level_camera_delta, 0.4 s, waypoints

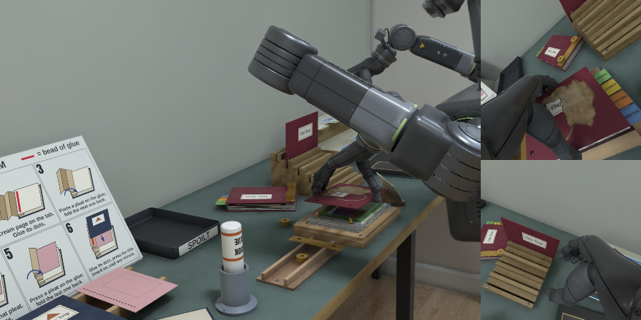R 289 282 1545, -23 92 -31, -82 -2 57, 59, tips 15 11 124, 21 82 125, 4 88 125, -13 89 122, -28 87 109. L 215 425 1200, 0 100 0, 82 0 -57, 96, tips 15 21 118, 21 -114 120, 5 -113 122, -12 -114 118, -28 -104 103. Base. Camera 495, -2 26 96, 100 6 0

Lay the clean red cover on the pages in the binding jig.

R457487544472500522468t500515500i500485500m500480500r500481500l500483500 L424480498505462501500t499494502i500509503m501504501r499500500l500499499 B500500500
